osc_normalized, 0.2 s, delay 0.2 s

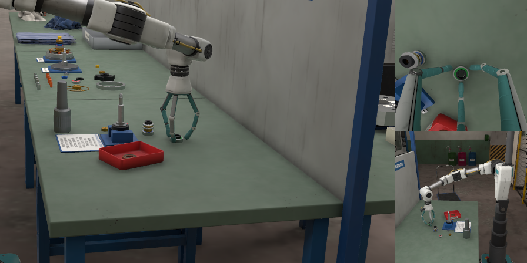R 640 -33 17, 0 0 -100, 43 -90 0, 52, tips 0 -32 199, 28 16 199, -28 16 199. Base. Camera -57 -1966 610, 36 89 -27, 93 -36 5

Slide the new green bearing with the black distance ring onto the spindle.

[0.000, 0.000, 0.000, 0.000, 0.000, 0.000, 0.54, 0.000, 0.044, 0.000, -0.042, -0.020, 0.000, 0.044, -0.021, 0.000, 0.000, 0.000, 0.000]
